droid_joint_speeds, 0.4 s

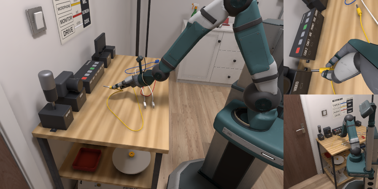R joints 67 23 127 -26 109, 315 -524 75, 83 -48 -30, -56 -62 -56, 3, tips 15 33 124, 16 57 126, 7 45 64. Torso joints 480. Base. Camera 750 77 525, -60 -58 -55, -72 69 5

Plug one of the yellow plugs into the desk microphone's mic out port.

[-0.38, 0.03, -0.12, 0.36, 0.69, 0.99, 0.000, 0.006, -0.001, 0.002, -0.005, -0.003, 0.000, 0.000, 0.000, 0.000, 0.000, 0.000, 0.000]
